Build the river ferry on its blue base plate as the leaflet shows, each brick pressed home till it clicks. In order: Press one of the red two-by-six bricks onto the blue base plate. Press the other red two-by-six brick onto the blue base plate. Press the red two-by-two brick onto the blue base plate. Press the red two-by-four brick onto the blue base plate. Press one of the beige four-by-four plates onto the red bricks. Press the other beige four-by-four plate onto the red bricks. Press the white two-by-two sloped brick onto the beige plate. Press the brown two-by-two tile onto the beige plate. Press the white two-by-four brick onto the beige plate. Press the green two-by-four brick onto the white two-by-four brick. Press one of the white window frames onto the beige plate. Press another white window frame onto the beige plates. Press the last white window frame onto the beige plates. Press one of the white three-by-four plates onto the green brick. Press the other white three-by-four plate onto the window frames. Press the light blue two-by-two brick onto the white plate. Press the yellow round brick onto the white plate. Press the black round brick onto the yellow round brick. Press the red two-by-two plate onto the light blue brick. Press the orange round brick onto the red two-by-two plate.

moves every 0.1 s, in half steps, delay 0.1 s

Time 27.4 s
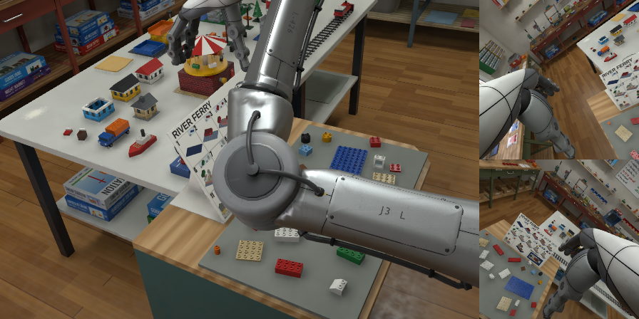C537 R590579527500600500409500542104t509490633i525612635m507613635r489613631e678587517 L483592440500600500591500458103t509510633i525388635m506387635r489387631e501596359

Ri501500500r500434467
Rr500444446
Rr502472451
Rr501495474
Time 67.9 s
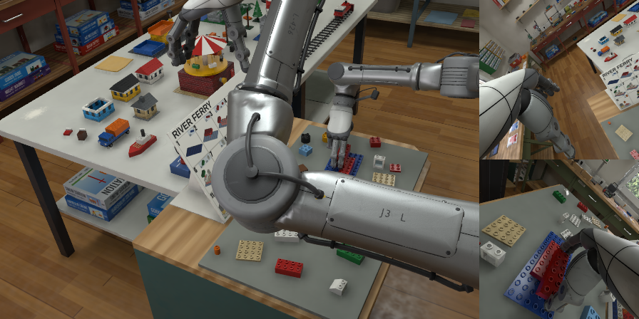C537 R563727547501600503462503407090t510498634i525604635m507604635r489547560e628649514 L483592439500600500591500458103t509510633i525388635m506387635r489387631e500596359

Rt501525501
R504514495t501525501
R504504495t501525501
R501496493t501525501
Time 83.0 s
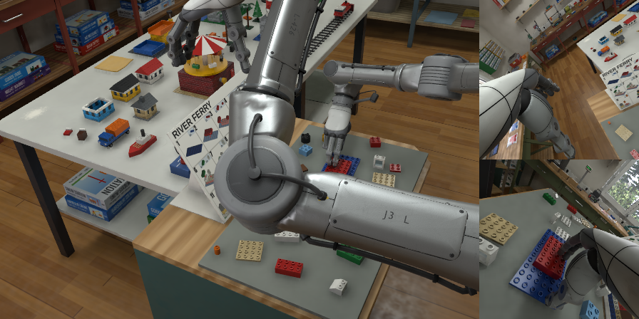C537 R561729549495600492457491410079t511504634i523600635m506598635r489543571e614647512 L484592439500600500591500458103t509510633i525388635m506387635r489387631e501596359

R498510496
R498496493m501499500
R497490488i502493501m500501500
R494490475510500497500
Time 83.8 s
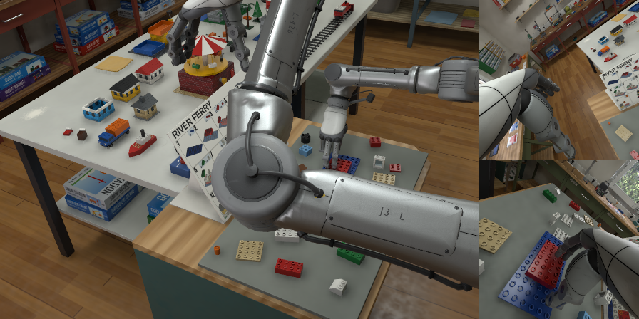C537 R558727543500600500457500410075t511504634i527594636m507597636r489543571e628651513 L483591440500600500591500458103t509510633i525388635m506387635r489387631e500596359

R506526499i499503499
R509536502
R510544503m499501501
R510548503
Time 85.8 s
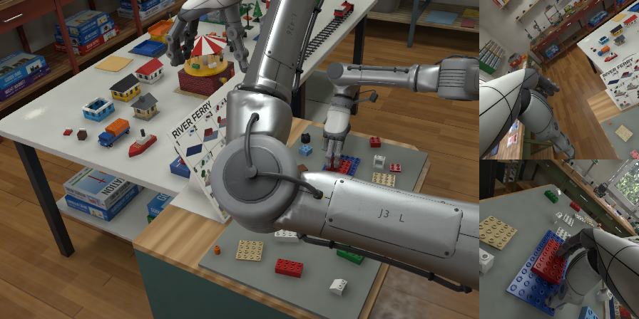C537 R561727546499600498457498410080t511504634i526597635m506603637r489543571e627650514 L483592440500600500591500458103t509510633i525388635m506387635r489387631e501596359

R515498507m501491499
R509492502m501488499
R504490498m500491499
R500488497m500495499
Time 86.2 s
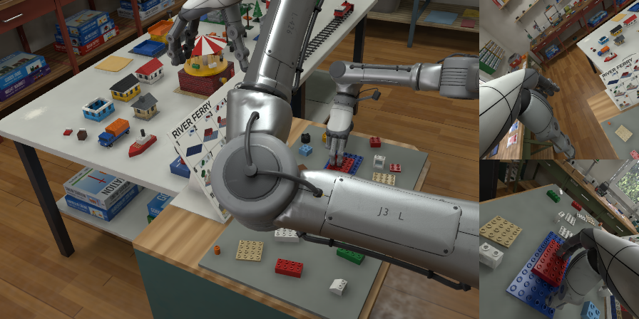C537 R563727548500600499457499410077t511504634i526597635m507596636r489543571e629650514 L483592440500600500591500458103t509510633i525388635m506387635r489387631e501596359

Rm500499499
Rm500503500
R501498496m500504500
Rm500503500
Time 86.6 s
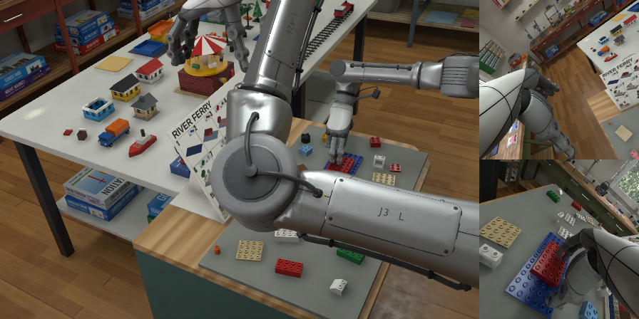C537 R563726548500600500457500410076t511504634i526597635m507595635r489543571e629649514 L483592440500600500591500458103t509510633i525388635m506387635r489387631e500596359

hold
hold
R501492496
R502486494
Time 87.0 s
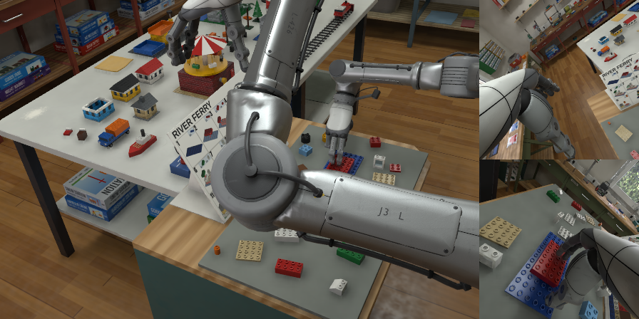C537 R563726548500600500457500410077t511504634i526597635m507597635r489543571e629649514 L483592440500600500591500458103t509510633i525388635m506387635r489387631e500596359

R502484497
R502486497
hold
hold
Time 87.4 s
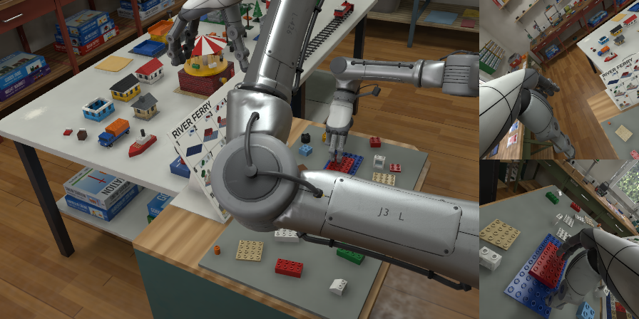C537 R563724548500600500457500410077t511504634i526597635m507597635r489543571e631648515 L483592440500600500591500458103t509510633i525388635m506387635r489387631e500596359

hold
Ri499501500
Rt499497500i497505500m499488498
Rt498492500i494509500m498463480
Rt498489500i493512499m499455460
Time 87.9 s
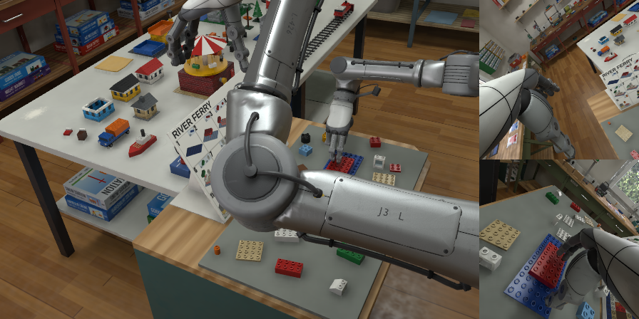C537 R563724548500600500457500410077t511502634i524600636m507590634r489543571e631648515 L483592440500600500591500458103t509510633i525388635m506387635r489387631e500596359

Rt499490499i494507500m501466450
Rt499494499i496504499
Ri498502499
Rm500499496
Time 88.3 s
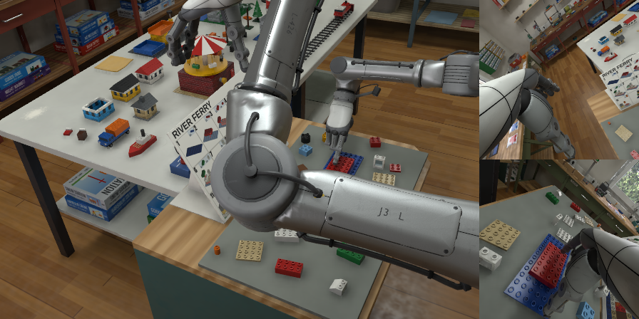C537 R563724548500600500457500410072t509491633i517610635m507548582r489543571e631648515 L483592440500600500591500458103t509510633i525388635m506387635r489387631e500596359

hold
hold
R506490499500504500500t501504501i500492502
R510482503500508500500t501508501i500488502
R517480508500516500500t502510500i500486501
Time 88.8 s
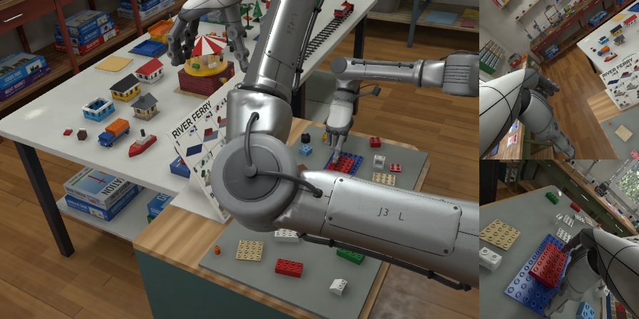C537 R563723548500600500456500410071t509491633i516611634m507547580r489543571e631648515 L483592440500600500591500458103t509510633i525388635m506387635r489387631e500596359

R524484514500524500500t502511500i500488499
R534486524502536501500t502509500i500490495
R542488531502544501500t502509497i500490492
R550490537500552500500t502510493i500491490
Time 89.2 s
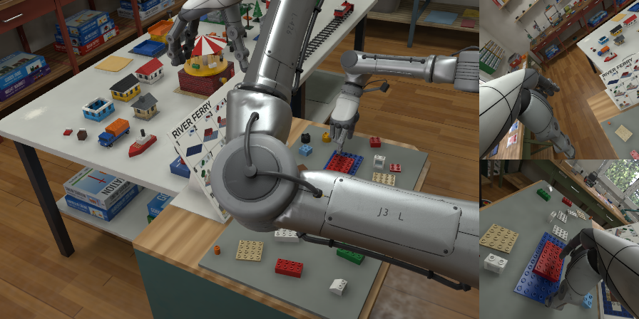C537 R568720552501600500441500419049t511504634i516592634m507547580r489543571e640647516 L483592440500600500591500458103t509510633i525388635m506387635r489387631e500596359

R553494539499558502500t503510490i500494494e570486502
R553498542500560503500t503510491i500496496e570488499
R555500543502558501500t501504498i500498499
R555502540502558501500t500504502i501494498m500500498r500500498
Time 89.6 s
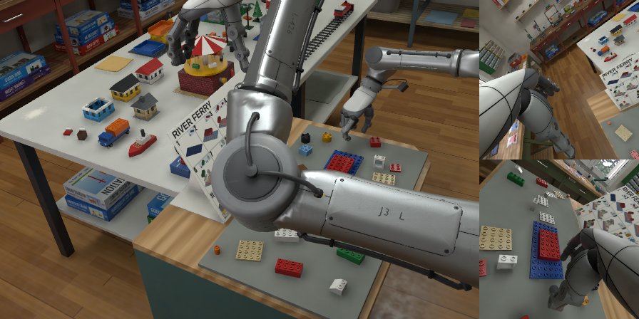C537 R578719561501600500414500448031t514517624i516583625m507547580r489543571e656644517 L483592440500600500591500458103t509510633i525388635m506387635r489387631e500596359

R553506539502558501500t500498500i500498499m500500499r499500500
R549510538502554501500t500501497i500499500m500500501r500500501
R545512533502548501500t501502497m500500501r500500501
R534512524502536501500t500502500i501497499
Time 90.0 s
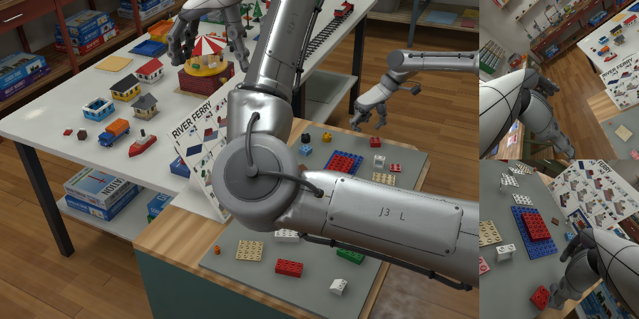C537 R588721569500600500401500487028t514519624i517579623m507547580r489543571e669643515 L483592440500600500591500458103t509510633i525388635m506387635r489387631e500596359

R523514516502524501500t500507500i501492498m500500497r500500497
R514514508503514500500t500501499i500501500m500501500r501500500
R508512503501508498500m500500501r500500501
R504508498500504500500
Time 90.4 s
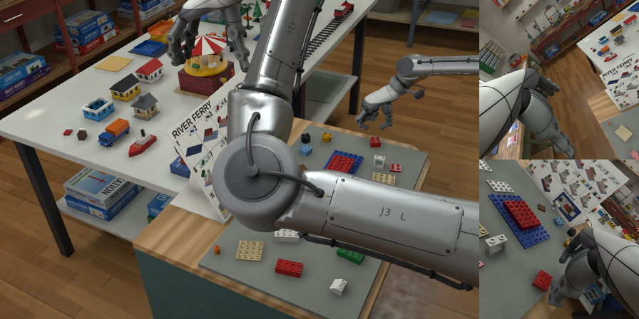C537 R594724574500600500400500506021t515524623i517575622m507547579r489543570e673643513 L483592440500600500591500458103t509510633i525388635m506387635r489387631e500596359

hold
hold
hold
hold
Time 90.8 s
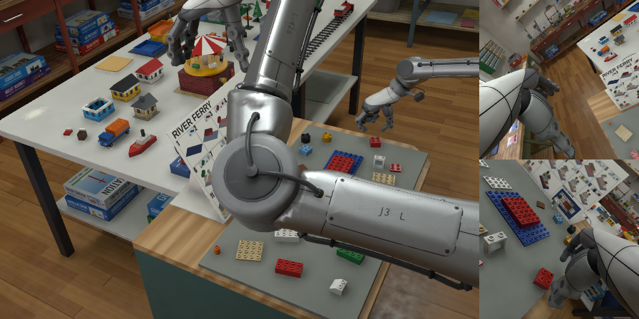C537 R594726574500600500400500508026t515522622i517580623m507547581r489543572e673644513 L483592440500600500591500458103t509510633i525388635m506387635r489387631e500596359

hold
R500496497
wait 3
R506504492
R510514487
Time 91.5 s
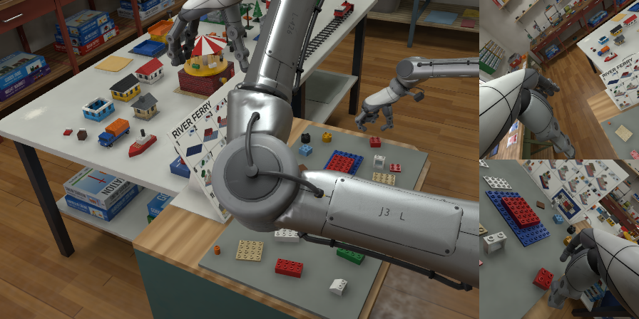C537 R594725574500600500400500508026t515522622i517580623m507547581r489543572e673644513 L483592440500600500591500458103t509510633i525388635m506387635r489387631e500596359

R510524487
R507528491
R503528492
R502522494
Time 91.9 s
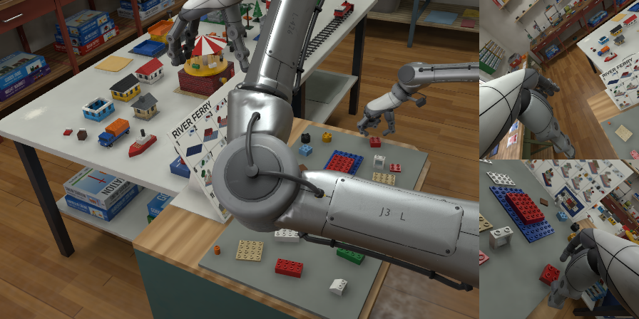C537 R596730573500600500400500508026t515522622i517580623m507547581r489543572e673646511 L483592440500600500591500458103t509510633i525388635m506387635r489387631e500596359

R502516497
R501510496
R500506497
R501504498t500501500i500499500
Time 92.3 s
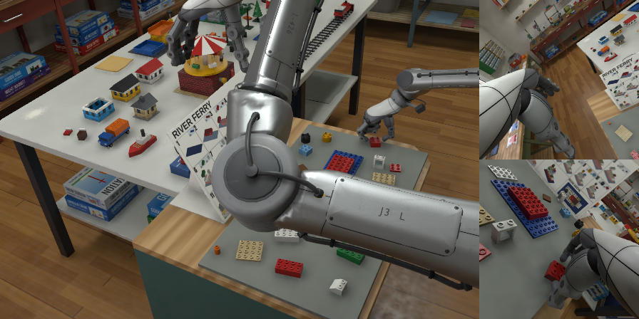C537 R596735572500600500400500508026t515522622i517580623m507547581r489543572e672649511 L483592440500600500591500458103t509510633i525388635m506387635r489387631e500596359

R502502497t501505500i501495500
R502500497t502508500i501492500
Rt502511500i501490500
R500498497t500504500i500495500
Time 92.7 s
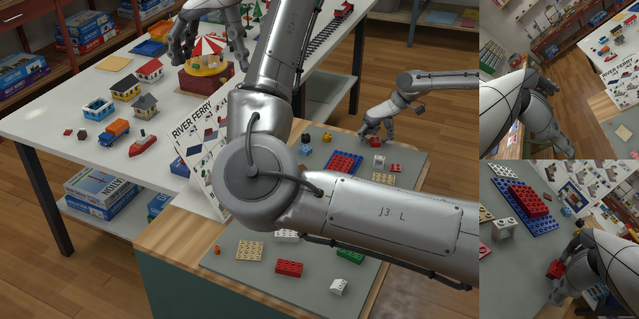C537 R596736572500600500400500508019t516526622i518576623m507547581r489543572e671650510 L483592440500600500591500458103t509510633i525388635m506387635r489387631e500596359

Rt500504499i501495498m500500498r500500499
Rt501512496i502488494m500500496r500500497
Rt501519493i503482491
Rt501519494m500500497r500500497
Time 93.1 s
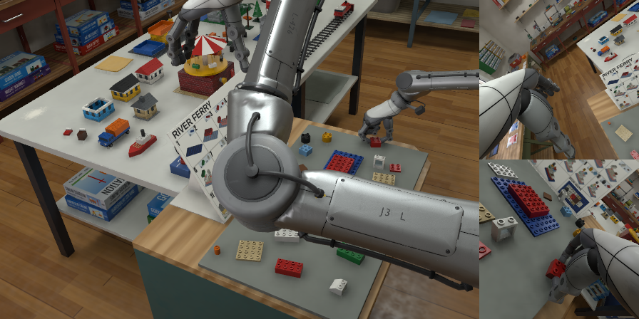C537 R596736572500600500400500508014t516529622i518572623m507547579r489544571e671650510 L483592440500600500591500458103t509510633i525388635m506387635r489387631e500596359

R502494497t501520494i503482493m500500497r500500497
R501486496t501520494m500500497r500500497
R499476494t501520494m500500497r500500497
R490470490501506498500t501519494m500500497r500501497
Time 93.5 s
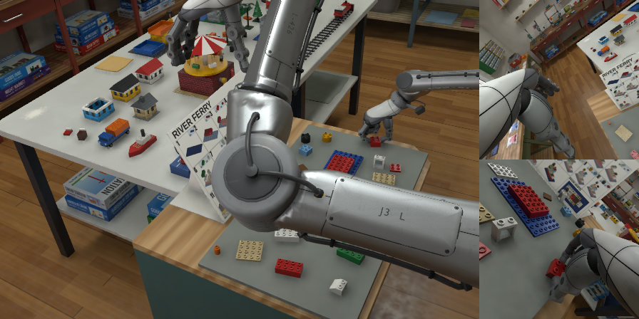C537 R596735572500600500400500508013t516530621i518571623m507547574r489544567e672650510 L483592440500600500591500458103t509510633i525388635m506387635r489387631e500596359

R478466483502512497500t501519494m500500497r500501497e510474510
R458468469501520496500t501519494m500500497r500501497
R441470459499528494500t501519494m500500497r500501497
R422476447499536494500t501519494m500501497
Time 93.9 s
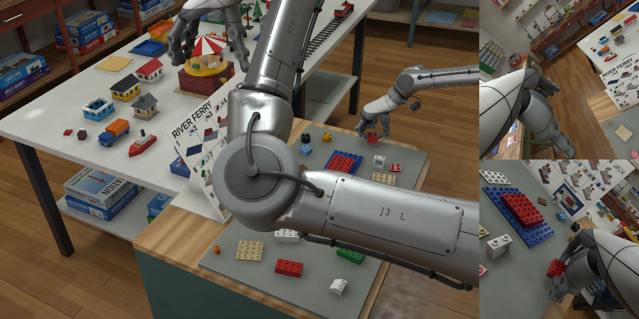C537 R591729569502600501401502516013t516530622i518571623m507547571r489545563e674644512 L483592440500600500591500458103t509510633i525388635m506387635r489387631e500596359

R415482440499540494500t501519494r500501499
R421492445499538494500t501519494m500501499r500501499
R435500456501532496500t501519494
R458514472501522498500t501519494
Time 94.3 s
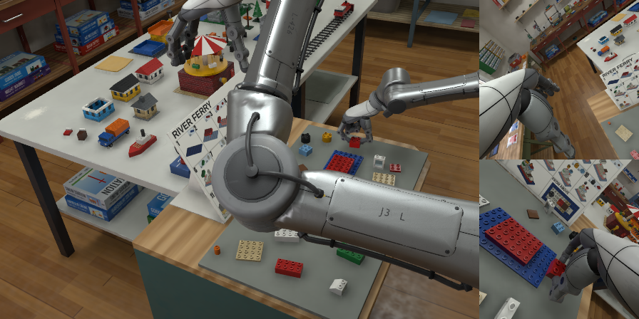C537 R575726559507600498409507541014t516530622i518571623m507548568r489546561e670650510 L483592440500600500591500458103t509510633i525388635m506387635r489387631e500596359

R481524482500510500500t501519494
R495522491500504500500t501519494
R501516496t501519494
R501508498t501519494
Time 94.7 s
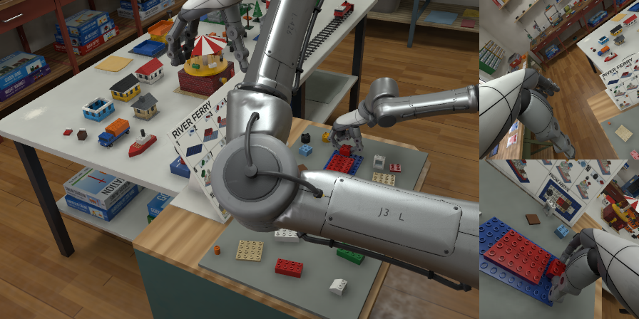C537 R569730555508600497414508550014t516530622i518571623m507548568r489546560e665658507 L483592440500600500591500458103t509510633i525388635m506387635r489387631e500596359

Rt501519494
Rt501519494
R502498497t501519494
Rt501519494
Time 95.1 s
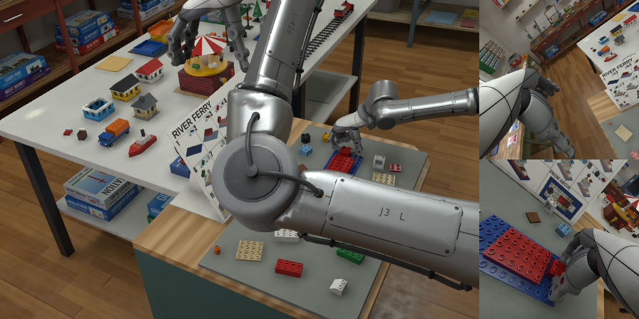C537 R569732555508600497414508551014t516530622i518571623m507548568r489546560e665659507 L483592440500600500591500458103t509510633i525388635m506387635r489387631e500596359

Rt501519494
Rt501519494
Rt501519494
Rt501519494
Rt501519494
Rt501519494
Rt501519494
R502500497t501519494
R501504493499498502500t501519494
R500506490t501519494
R499504492t501519494
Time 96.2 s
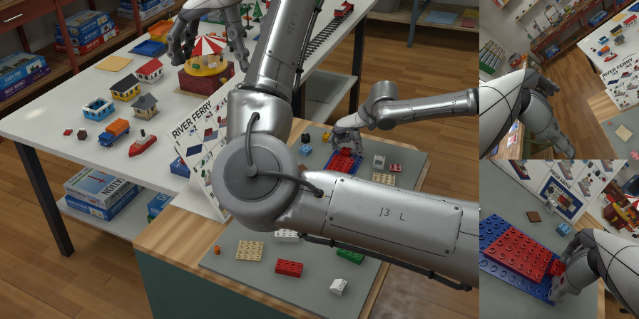C537 R569732555508600497414508550014t516530622i518571623m507548568r489546560e665659507 L483592440500600500591500458103t509510633i525388635m506387635r489387631e500596359

R501502493t501520494
R501502496500498500500t501520494
R504502495t501519494
R507500495502500501500t501519494
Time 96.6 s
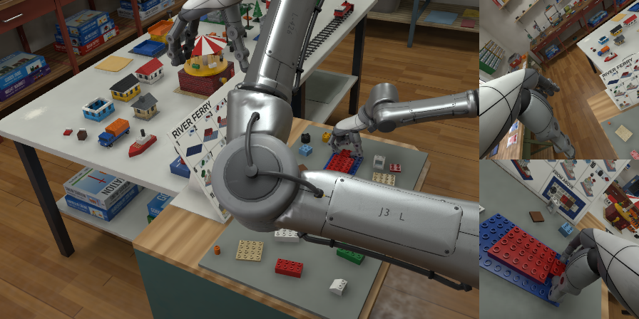C537 R569734554507600497413508549014t516530622i518571623m507548568r489546560e665659506 L483592440500600500591500458103t509510633i525388635m506387635r489387631e500596359

R507502495503502505500t501519494
R505504497505500509500t501519493
R504506495505500509500t501519494
R504510498502500507500t501519494
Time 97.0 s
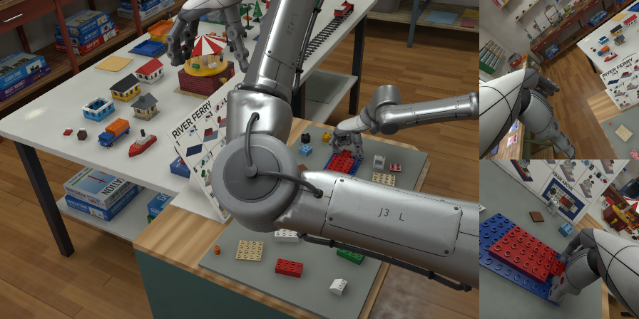C537 R569734554504600499413504549014t516530622i518571623m507548568r489546560e667661505 L483592440500600500591500458103t509510633i525388635m506387635r489387631e500596359

R504514498t500519494
R505518497t500519494
R505520497t500519494
Rt500519494
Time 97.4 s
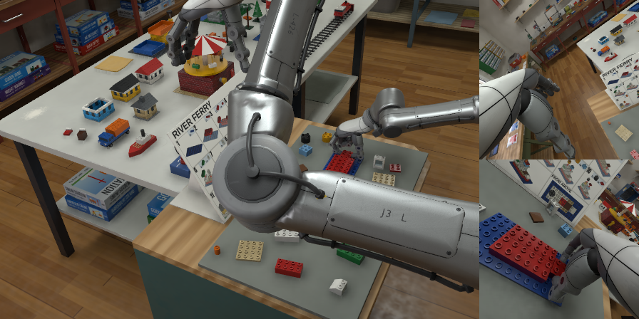C537 R569735554501600500413500549014t516530621i518571622m507548568r489546560e668662504 L483592440500600500591500458103t509510633i525388635m506387635r489387631e501596359

Rt500519495
Rt500519495
Rt500519495
R505512497500500500500t500510498i501490497
R505506497t500500499i500499500
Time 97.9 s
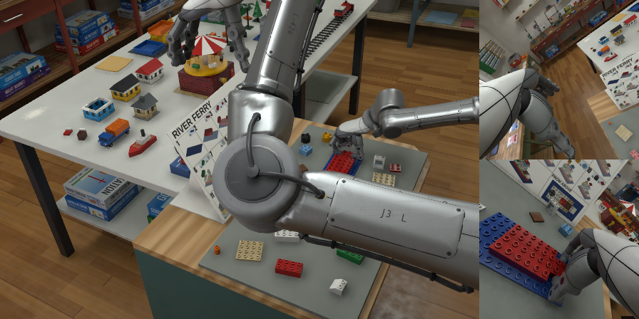C537 R569735554500600500413500549014t516529621i518571622m507548568r489546560e668662504 L483592440500600500591500458103t509510633i525388635m506387635r489387631e501596359

R504502498t500499500i500501500
R502498497t500499500
R502494497t500499501
Rt500499500i500501500
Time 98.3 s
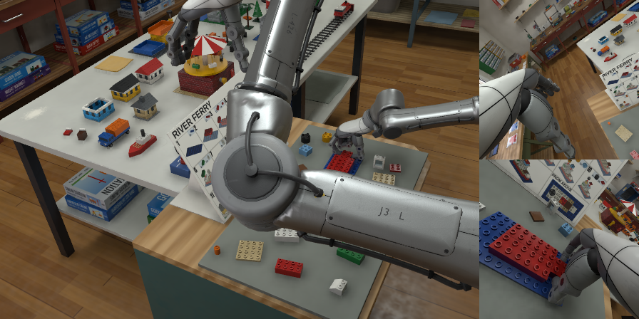C537 R569735554501600500413500549017t516528621i518573622m507548568r489546560e668662504 L483592440500600500591500458103t509510633i525388635m506387635r489387631e501596359

R501494496t500497500i500502500
hold
hold
Rt500499501i500502501m500499505r500498505
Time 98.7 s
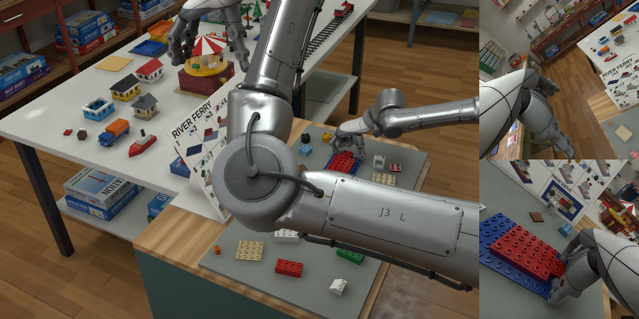C537 R569735554501600500413500549020t516525621i518575622m507548568r489546560e668662504 L483592440500600500591500458103t509510633i525388635m506387635r489387631e500596359

Rt500499501m500498508r500497507
R500498497i499502501m500499509r500497507
Rm500500507r500499506
Rr500500504
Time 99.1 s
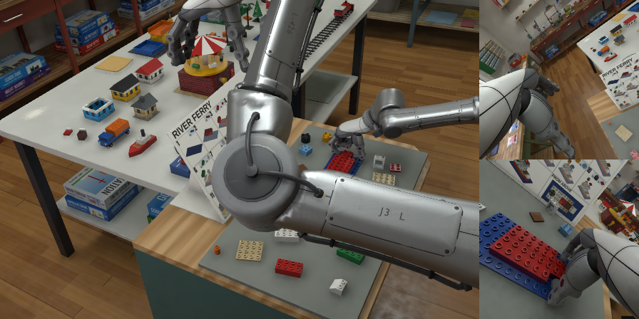C537 R569735554501600500413500549021t515524622i517577624m507547576r489543567e668662504 L483592440500600500591500458103t509510633i525388635m506387635r489387631e501596359

Rm500500502
Rm500500501
R501496498
R500486497
R500474497
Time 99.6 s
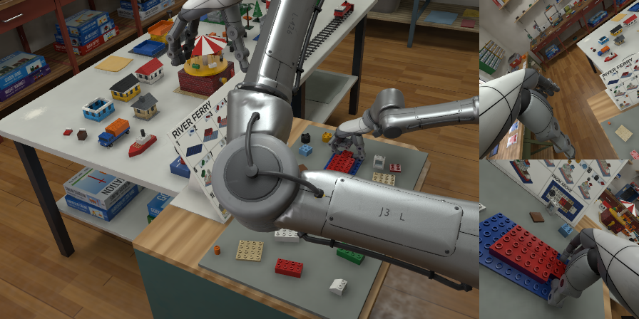C537 R569735554501600500413500549022t515524622i517577624m507547579r489543570e668662504 L483592440500600500591500458103t509510633i525388635m506387635r489387631e500596359

R497464490r500500501
R493458479t500498501i500502500
R478462450500498500500t499494501i499505500
R462472422500496500500i499506501m500500501
